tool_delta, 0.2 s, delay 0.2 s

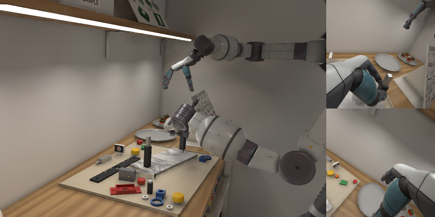R 91 198 1620, 0 100 0, -95 0 30, 119, tips 21 -14 152, 30 130 154, 6 130 155. L 110 399 1414, 45 66 61, 82 -4 -56, 7, tips 23 -38 153, 26 -75 155, 9 -56 78. Base. Camera 1327, 1 19 98, 100 -5 0

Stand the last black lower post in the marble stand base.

R500500500t500500500 L491500508500500500493t504480494i502519493m500500500 B500500500
